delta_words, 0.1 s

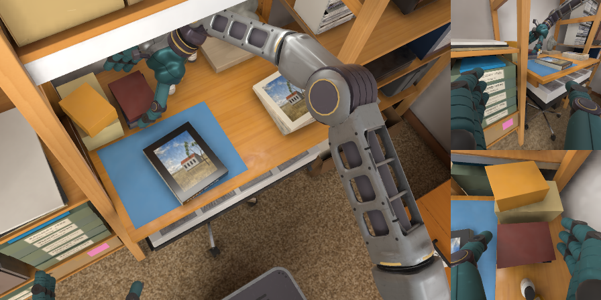R -223 1086 686, -64 74 -19, -43 -14 89, 175, tips 0 -103 232, 37 100 235, 0 100 235, -37 100 235. L -281 1119 117, 7 7 99, 100 -3 -7, 202, tips 0 120 232, 37 -117 234, 0 -117 234, -37 -117 234. Camera 1173, 5 91 42, 100 -6 0

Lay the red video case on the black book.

R left 1 close 1t500502500i500500500m500500500r500500500 L right 0 tipaway 0
